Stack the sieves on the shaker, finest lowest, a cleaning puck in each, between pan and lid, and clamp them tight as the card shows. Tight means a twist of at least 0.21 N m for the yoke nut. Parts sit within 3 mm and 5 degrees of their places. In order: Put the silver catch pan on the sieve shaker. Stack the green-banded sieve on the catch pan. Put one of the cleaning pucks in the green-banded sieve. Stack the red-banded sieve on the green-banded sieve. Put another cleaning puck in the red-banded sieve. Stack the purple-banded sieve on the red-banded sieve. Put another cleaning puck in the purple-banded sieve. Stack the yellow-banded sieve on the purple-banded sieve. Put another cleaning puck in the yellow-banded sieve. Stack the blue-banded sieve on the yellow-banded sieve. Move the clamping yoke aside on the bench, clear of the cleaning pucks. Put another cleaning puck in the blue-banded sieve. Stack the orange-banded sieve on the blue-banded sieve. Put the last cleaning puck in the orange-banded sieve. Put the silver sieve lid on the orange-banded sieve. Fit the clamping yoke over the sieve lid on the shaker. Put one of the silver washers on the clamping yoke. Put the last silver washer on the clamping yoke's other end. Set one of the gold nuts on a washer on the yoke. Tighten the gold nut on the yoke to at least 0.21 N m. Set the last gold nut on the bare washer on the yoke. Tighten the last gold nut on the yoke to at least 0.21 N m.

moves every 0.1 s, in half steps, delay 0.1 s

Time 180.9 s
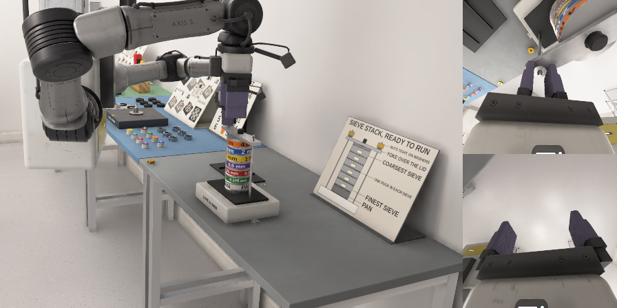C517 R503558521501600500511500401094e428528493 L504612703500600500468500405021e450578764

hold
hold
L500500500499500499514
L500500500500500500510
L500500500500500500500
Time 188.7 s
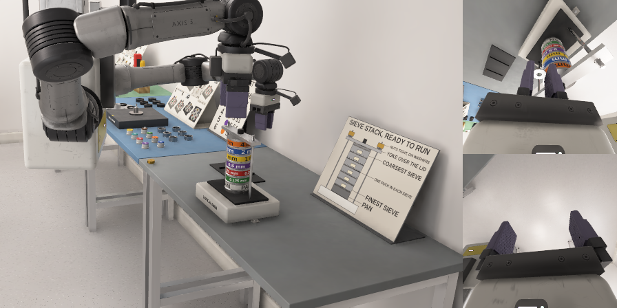C517 R503559521501600500511500401094e428528494 L531609686500600500441500419021e473575742

L472478409499478501500
L476494431500484500500
L485496453500488500500
L493498479
L499498493
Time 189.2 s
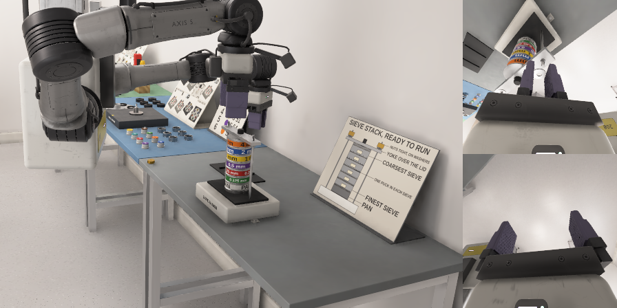C517 R503559521500600500511500401094e428528493 L525604666500600500455500410021e479571732

hold
hold
L500514500
L499524501
L497530500
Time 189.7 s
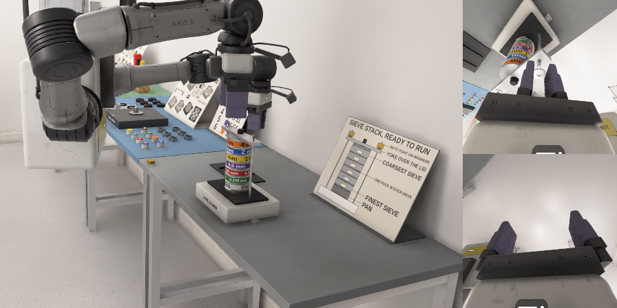C517 R503558521501600500511500401094e428528493 L524606665500600500456500410021e479572732

L497526500
L500524500
L501520501
L500522500
L500520500
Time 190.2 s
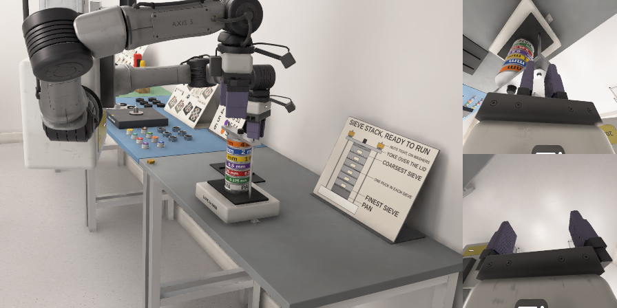C517 R503558521501600500511500401094e428528493 L524612665500600500456500410021e479575732

L500514500
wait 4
L500500500500500500514
L500500500500500500510
hold
hold
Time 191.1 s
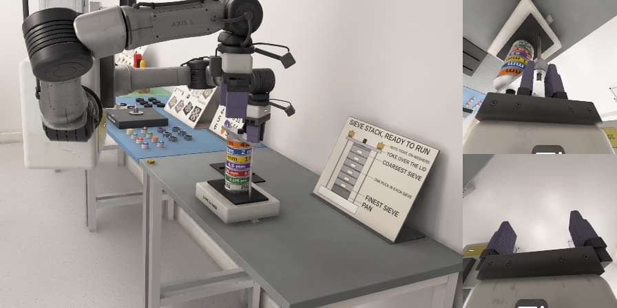C517 R503559521501600500511500401094e428528493 L524614665500600500456500410021e479577732

hold
hold
L500492500
L500478500
L497466500
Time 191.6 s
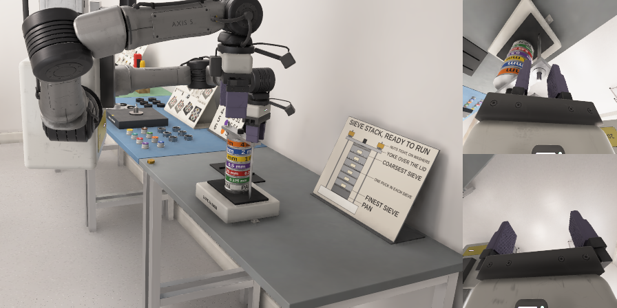C517 R503559521500600500511500401094e428528493 L524613665500600500456500410031e479577732

L494464503
L477472508500498500513
L453480518500496500500
L429490528500494500500
L412498536500492500500
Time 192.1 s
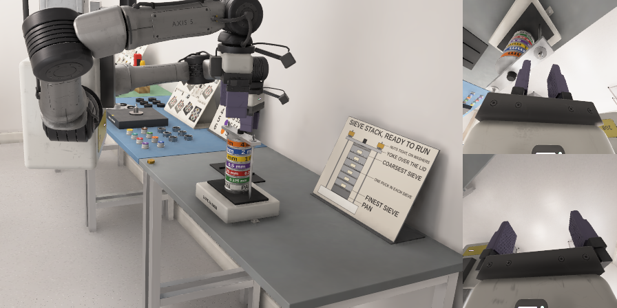C517 R503558521501600500511500401094e428528493 L517606667500600500458500409037e477573736

L405512543500490500500
L408528549499490501500
L416542555499492501500
L426554559500492503500
L436564561501492501500e432524562
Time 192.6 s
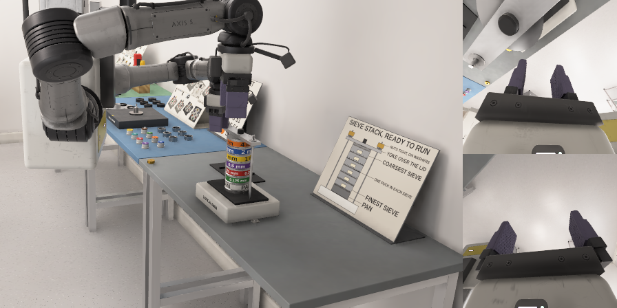C517 R503559521501600500511500401094e428528493 L494612680501600499465500406044e464577753

L447574561501492501500
L456578561500492500500
L464582561499492501500
L476586561499492501500
L486590559500492500500
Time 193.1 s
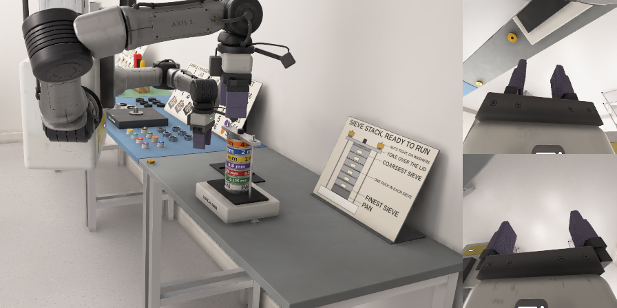C517 R503558521501600500511500401094e428528493 L482632696500600499472499404044e445585767

L493590558500492500500
L498590558500494500500
L505588557500494500500
L510582552501494499500
L511568542501494499500e486510503
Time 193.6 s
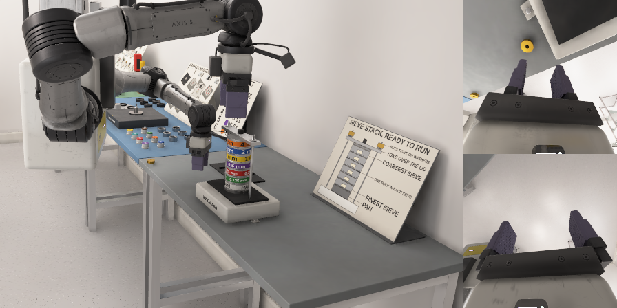C517 R503559521501600500511500401094e428528493 L482656711500600499478499402044e431593773

L510548530
L507526518500498500500
L501512507
hold
L501500499
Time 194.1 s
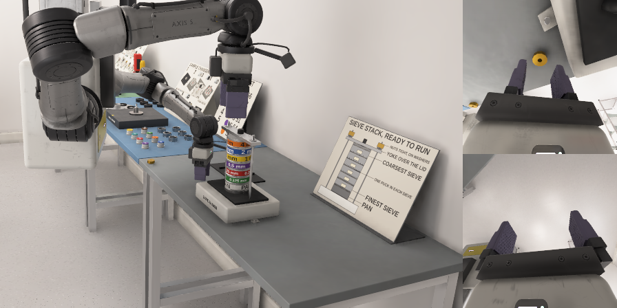C517 R503559521500600500511500401094e428528493 L483665717500600500481500402044e429595773

hold
L500506500
L497516500
L497530500
L499540499
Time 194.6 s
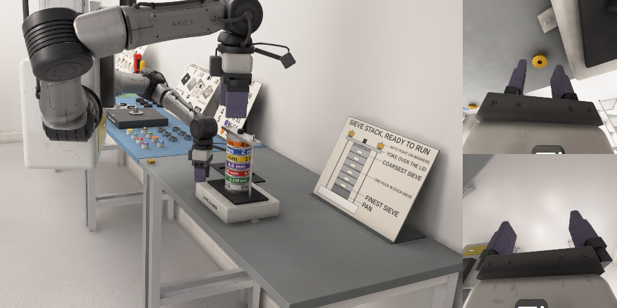C517 R503559521500600500511500401094e428528493 L483667717500600500481500402044e429596773

L500542500500500500477
L500536500
L500524500
hold
hold
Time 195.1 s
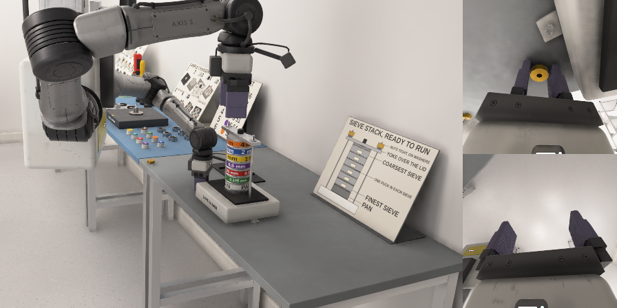C517 R503558521500600500511500401094e428528493 L483676717500600500481500402029e430600772

hold
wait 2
L500484500500500500490
L500464500
L501436501
L503414503500496500500
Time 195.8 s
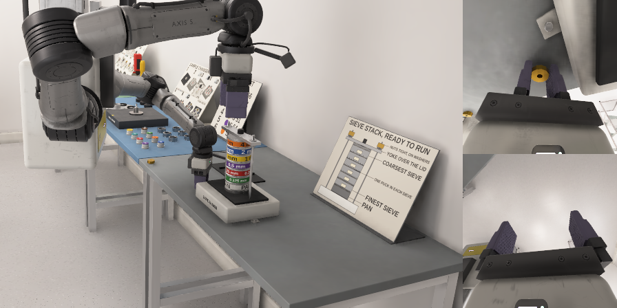C517 R503558521501600500511500401094e428528493 L483672717500600500481500402027e430599772

L504398504500492500500
L506392506500490500500
L507390507501486501500e496456507
L510392507501484501500
L516392504500482500500
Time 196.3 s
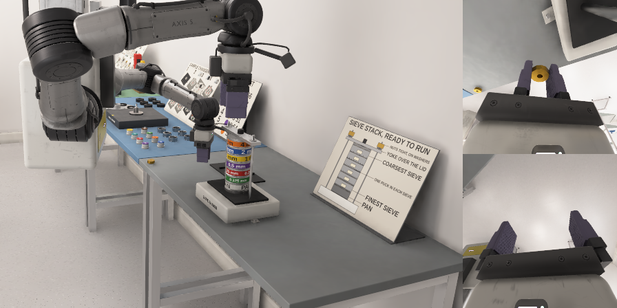C517 R503559521500600500511500401094e428528493 L484646718500600500488500401027e427589775

L518392501500480500500
L523392497500478500500
L528396492500476500500
Re501500501 L538402479500472500500e551464480
L550412465500470500500e567462471
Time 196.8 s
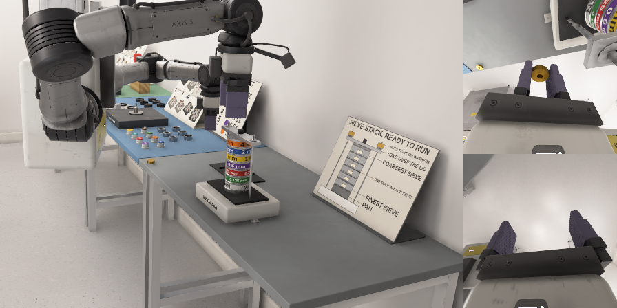C517 R503559521500600500511500401094e428528493 L489618718500600500507500400027e431581774

L557434449500472500500
L557458441500476500500
L544482448500482500500
L530494465500488500500
L514500483
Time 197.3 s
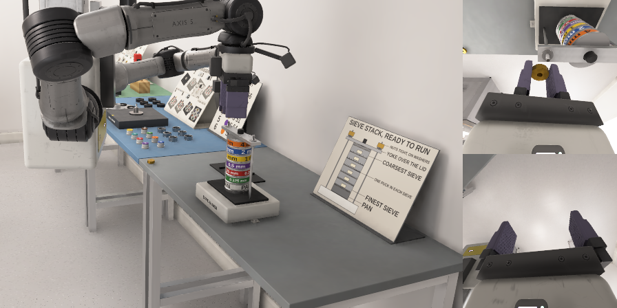C517 R504558521500600500511500401094e428528493 L502603705500600500530500405027e449574765

hold
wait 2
L500500500
L500502500
L500510500
L499518501
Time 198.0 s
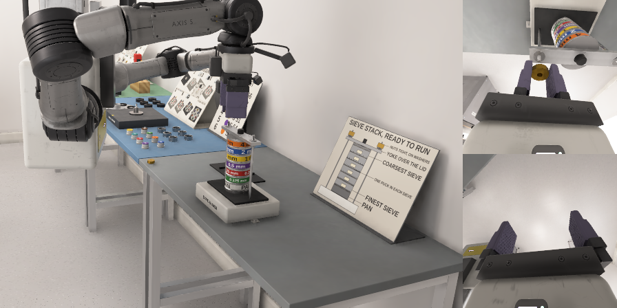C517 R503558521501600500511500401094e428528493 L504603703500600500532500405027e451574763

L499522501
L500522500
L500520500
L500518500
L500516500
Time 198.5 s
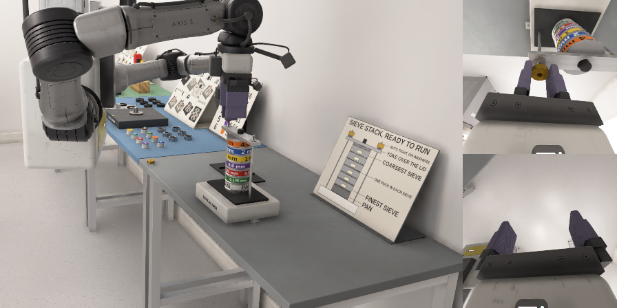C517 R503558521501600500511500401094e428528493 L504608703500600500532500405027e451576763

L500516500
L500510500
hold
hold
L499502499500530500500
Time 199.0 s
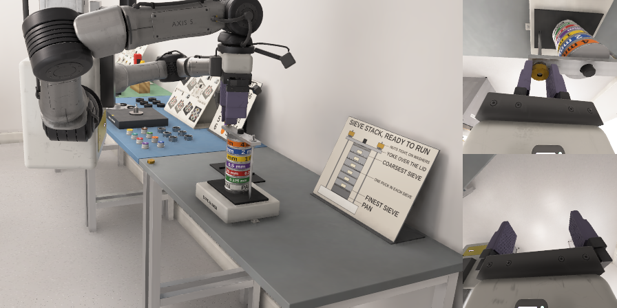C517 R503559521501600500511500401094e428528493 L504611704500600500532500405027e450578764

L499502499500564500500e499500501
L499502499500588500500
L499502499500602500500
L499502499500608500500
Re499500501 L499502499500610500500e500498500
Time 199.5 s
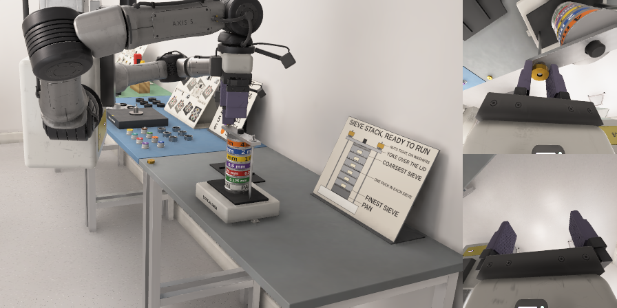C517 R504559521501600500511500401094e428528493 L504611703500600500475500403027e450578764

L500502500500610500500
L500502500500610500500
L500502500500608500500
L500502500500608500500
L500502500500610500500e500500500
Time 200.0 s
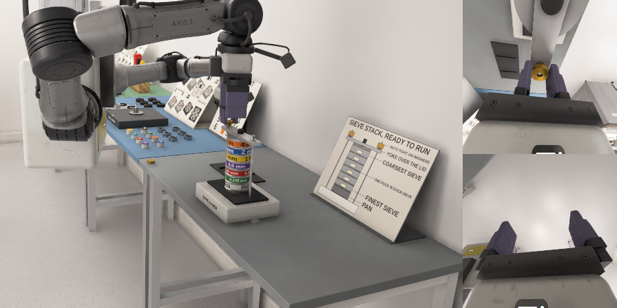C517 R503559521500600500511500401094e428527493 L504611703500600500405500468027e451579764

L500502500500610500500
L500502500500610500500
L500500500500610500500
L500500500500610500500
L500500500500608500500e501500501
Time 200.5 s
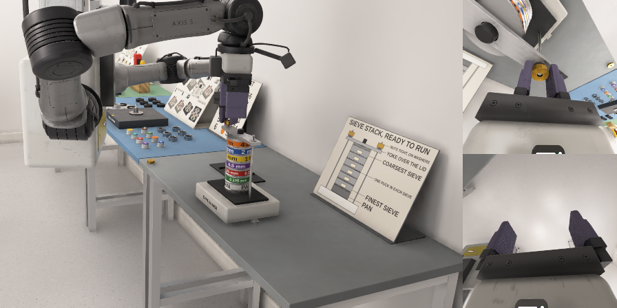C517 R503559521500600500511500401094e428527493 L504611703500600500422500563027e451580764

L501500499500608500500
L501500499500610500500
L501500499500610500500e501498501
L501500499500608500515
L501500499500596500509
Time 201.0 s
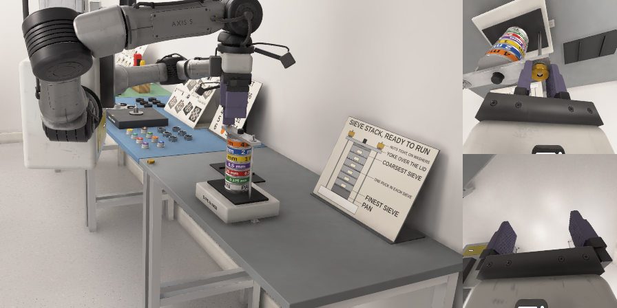C517 R503558521501600500511500401094e428528494 L504611704500600500510500600027e451580764

L501500499500580500500
L500500500500548500500
hold
hold
hold
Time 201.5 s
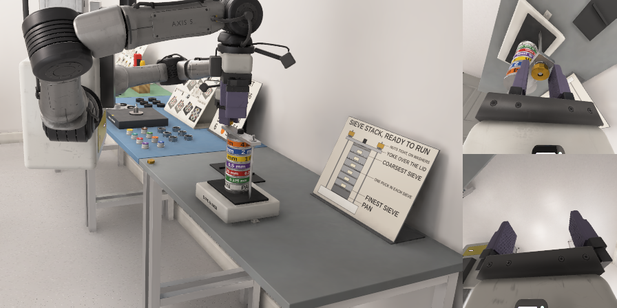C517 R503559521500600500511500401094e428528493 L504611703500600500562500578036e451581763

hold
hold
L500502500500484500500
L500504500500462500500
L501504499500432500500
L500502500500408500500e500496500
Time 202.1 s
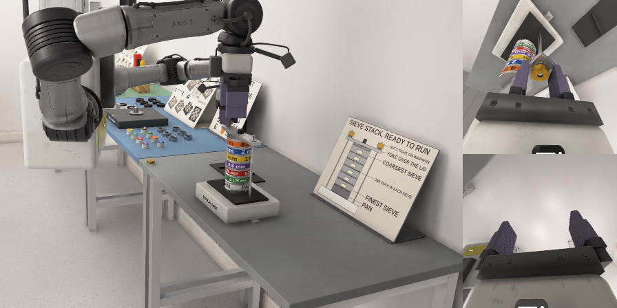C517 R503558521501600500511500401094e428528493 L504612703500600500547500589036e451581763

L500500500500396500500
L500500500500392500500
L500500500500390500500e500494503
L500500500500392500500
L501500501500392500500
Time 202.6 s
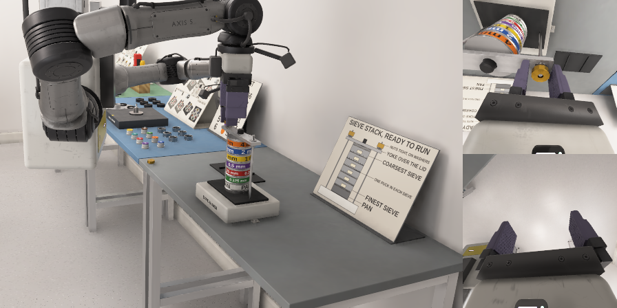C517 R503559521500600500511500401094e428528493 L504612703500600500455500589036e451580764

L500500500500392500500
L500500500500392500500
L500500500500392500500e501494501
L500500500500392500500
L500498500500392500500
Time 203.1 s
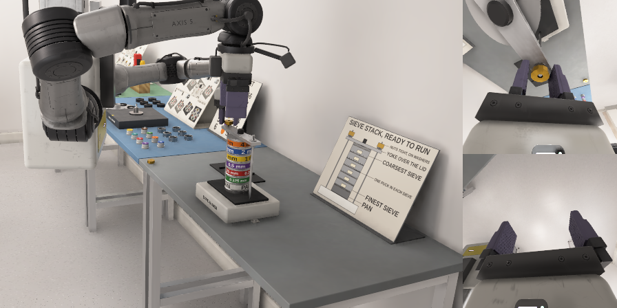C517 R503558521500600500511500401094e428528493 L504612703500600500401500512036e450580764

L500500500500392500500
Re499500501 L500500500500392500500e500492500
L500500500500392500500
L500500500500392500500
L500500500499392501500
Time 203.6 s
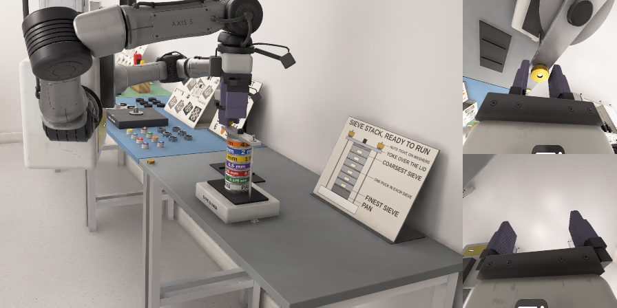C517 R503559521500600500511500401094e428528494 L504612704500600500435501424036e450578764

L500500500499392501500
L500500500500392500500e499494501
L500500500500392500500
L500500500500392500500
L500502500500392500500
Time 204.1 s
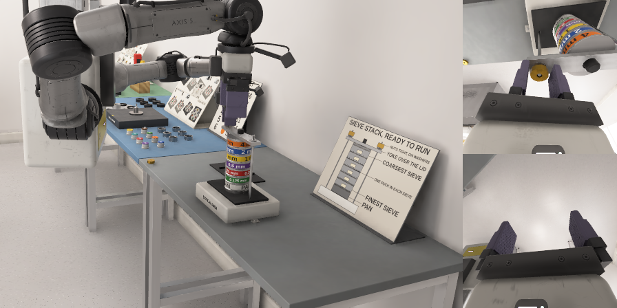C517 R503558521501600500511500401094e428527493 L504612703500600500528500404036e450578764

Re499500501 L500500500500392500500e499492501
L500500500500396500479
L500498500500418500500
L499500499500446500500
L500500500500472500500
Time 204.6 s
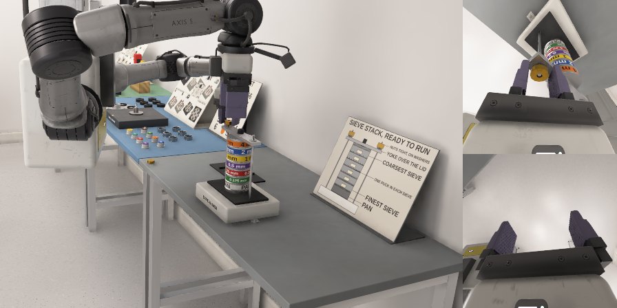C517 R503559521501600500511500401094e428527493 L504612703500600500591500458036e450577764

L500500500
hold
hold
hold
hold
L500500500500532500500
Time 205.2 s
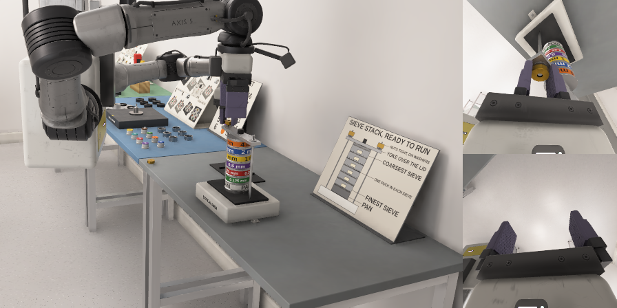C517 R503559521500600500511500401094e428527493 L504612703500600500594500465027e450577764

L500500500500566500500
L501500501500592500500
L503500500500604500500e500498500
Re501508499 L503500500500610500500
L503500500500610500500
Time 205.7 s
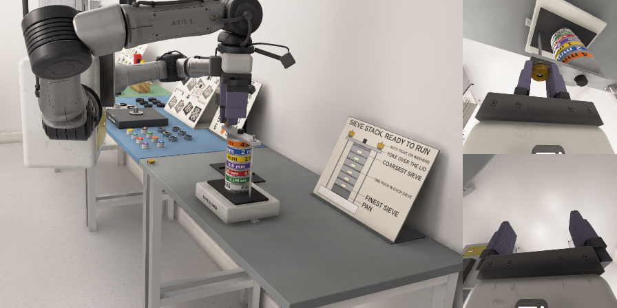C517 R503559521500600500511500401094e428527493 L504612703500600500549500413027e450578764

L503500500500610500500
L501500499500612500500e500500500
L501500499500612500500
L501500499500612500500
L501498499500612500500
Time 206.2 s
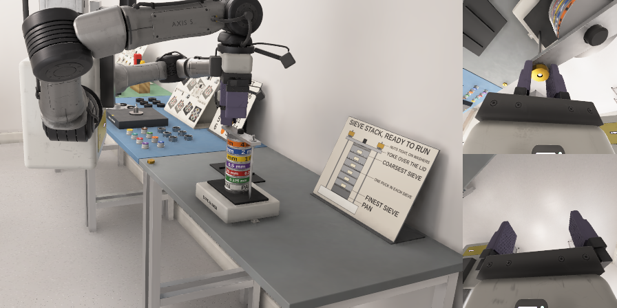C517 R503559521501600500511500401094e428528493 L504612704500600500453500412027e450578764

L501498499500612500500e500500500
L501498499500612500500
L501498499500612500500
L501498499500612500500e503500500
L500498497500612500500
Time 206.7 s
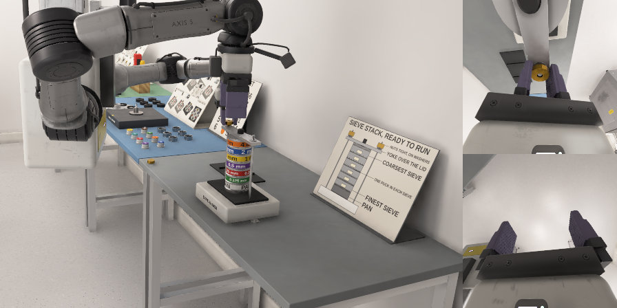C517 R503559521500600500511500401094e428528493 L504612704500600500400500494027e450580764

L500498497500612500500
L500498497500610500500
L500498497500612500500e501498501
L500498497500612500500
L500498497500612500500
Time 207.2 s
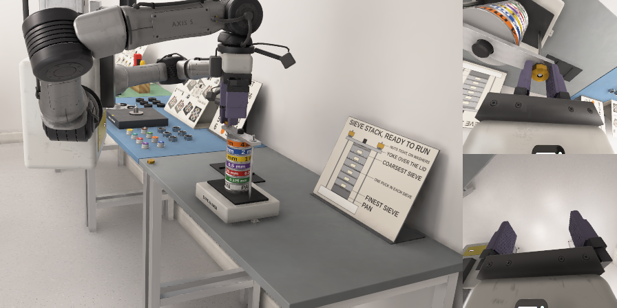C517 R503559521501600500511500401094e428528493 L504612704500600500442500582027e451580764

L499498499500612500500
L499498499500612500500e501500499
L499498499500608500514
L499498499500598500509
L500498500500582500500
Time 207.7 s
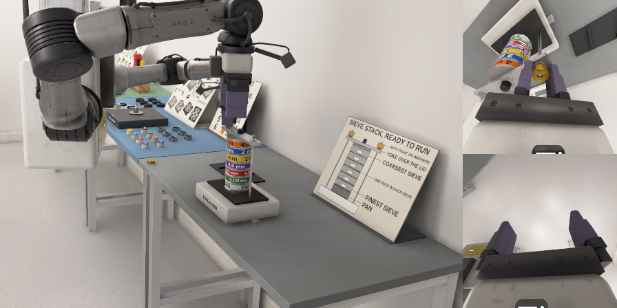C517 R503558521501600500511500401094e428528493 L504612703500600500537500593027e451581764

L500498500500548500500
hold
L500500500500502500500
hold
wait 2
L500502500500484500500e500494500
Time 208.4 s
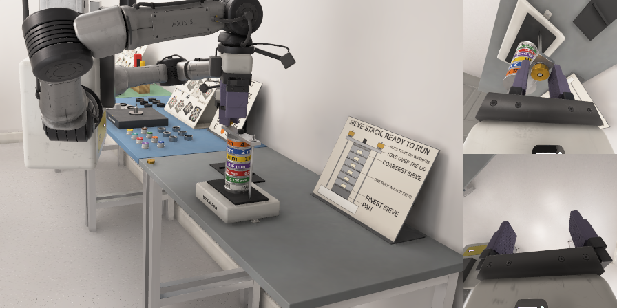C517 R503559521500600500511500401094e428528493 L504612703500600500562500578036e451581763

L500502500500462500500
L500500500500432500500
L500500500500408500500
L500500500500396500500e501492501
L500500500500392500500
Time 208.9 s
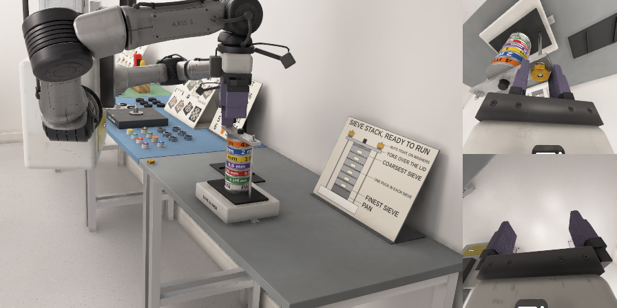C517 R503559521501600500511500401094e428528493 L504612703500600500513500599036e451581764

L500500500500392500500
L500500500500392500500
L500500500500392500500
L500500500500392500500
L500500500500392500500e501494501
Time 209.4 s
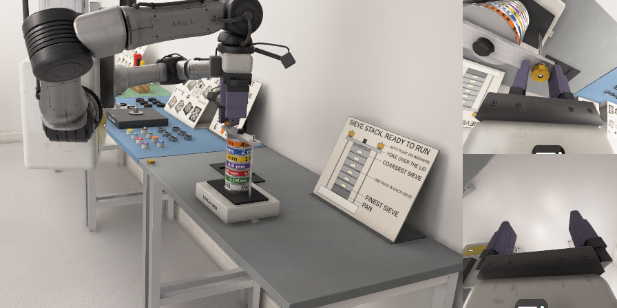C517 R503558521501600500511500401094e428528493 L504612703500600500424500565036e451580764

L500500500500392500500
L500500500500392500500
L500502500500392500500
L500500500500394500500e500494500
L500498500500394500500
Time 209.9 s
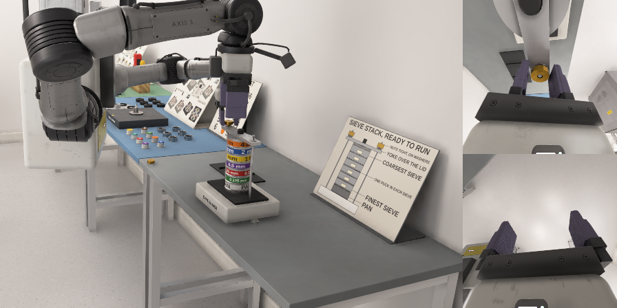C517 R503559521500600500511500401094e428528493 L504612703500600500404500474036e451580764

L500498500500392500500
L500502500499392501500
Re499500501 L500500500499392499500e499494501
L500500500500392500500
L500500500500392500500
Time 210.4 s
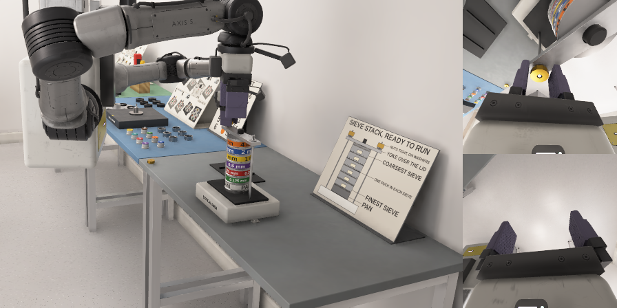C517 R503559521500600500511500401094e428527493 L504612703501600500468500405036e450579764

L500500500500392500500
Re499500501 L500500500500392500500e499494501
L500500500500392500500
L500498500500392500500
L500500500500398500479
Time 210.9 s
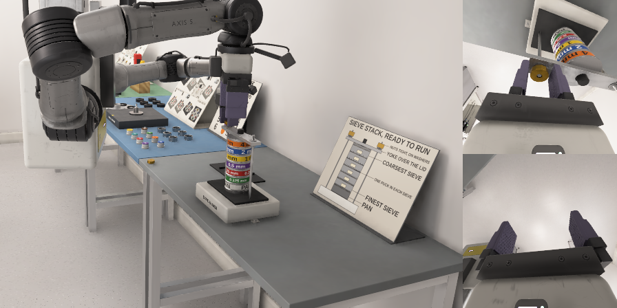C517 R503559521500600500511500401094e428527493 L504612703500600500561500421036e450578764

L500502500500418500500
Re499500501 L500500500499444499500e499494501
L500500500499472499500
hold
hold
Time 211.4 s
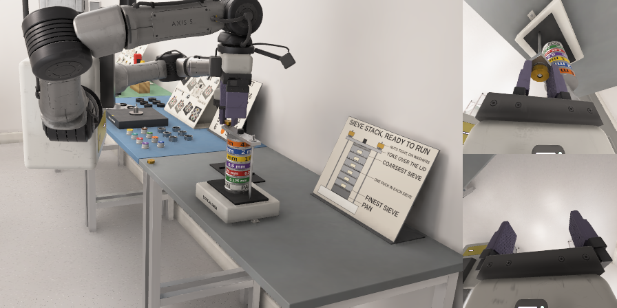C517 R503559521500600500511500401094e428527494 L504612704500600500593500464028e450577764

hold
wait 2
L501500499500532500500
L501500499500564500500
L501500499500590500500
L501500499500604500500
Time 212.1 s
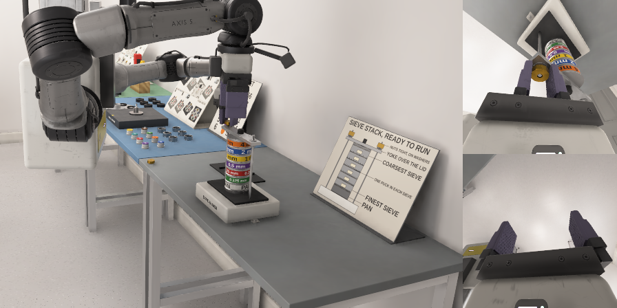C517 R503559521500600500511500401094e428527494 L504612703500600500583500444027e450578764

L501500499500612500500e500500500
L501500499500612500500
L501500499500612500500
L501500499500612500500
L501498499500612500500e500498500
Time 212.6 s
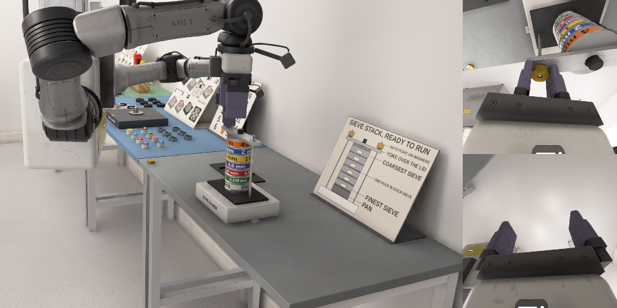C517 R503559521500600500511500401094e428527494 L504612704500600500500500400027e450579764

L501498499500612500500
L501498499500612500500
L501498499500612500500
L501498499500612500500e501500501
L501498499500612500500
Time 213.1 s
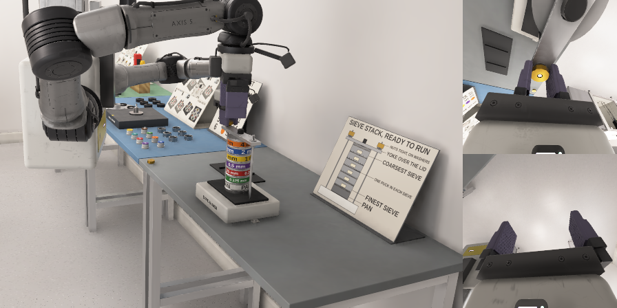C517 R503559521500600500511500401094e428527494 L504612704500600500416500447027e451579764

L501498499500612500500
L501498499500612500500
Re499500501 L501498499500612500500e500498500
Re501506499 L501498499500612500500
L501498499500610500500
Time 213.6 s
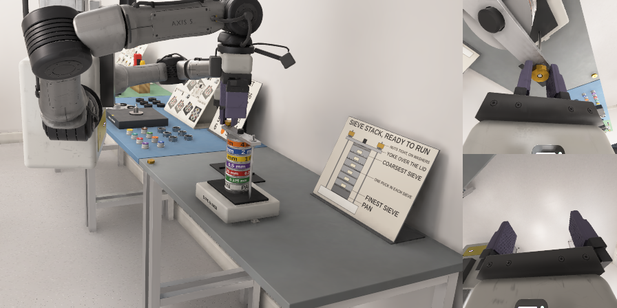C517 R503559521500600500511500401094e428527494 L504612704500600500410500544027e451580764

L501498499500610500500
L501498499500612500500
L501498499500612500500e501496501
L501498499500610500500
L501498499500608500514
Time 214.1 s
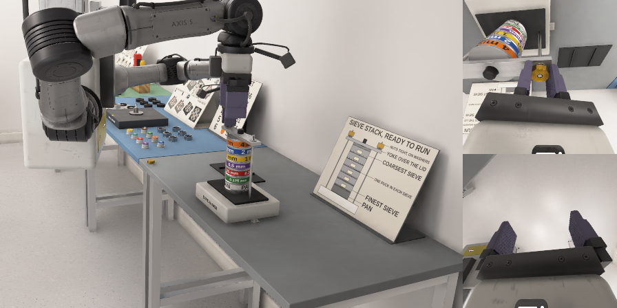C517 R503559521501600500511500401094e428528493 L504612704500600500489500599027e451580764

L501498499500598500509
L501498499500582500500
L500500500500548500500
L499500501
L499500501500502500500
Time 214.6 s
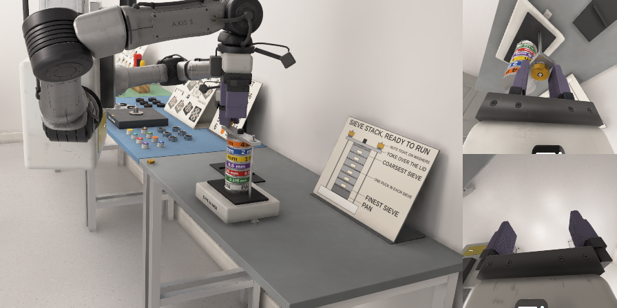C517 R503558521501600500511500401094e428528493 L504612703500600500562500579036e451581763

hold
hold
hold
L500500500500484500500
L500502500500462500500
L500502500500432500500e500496500
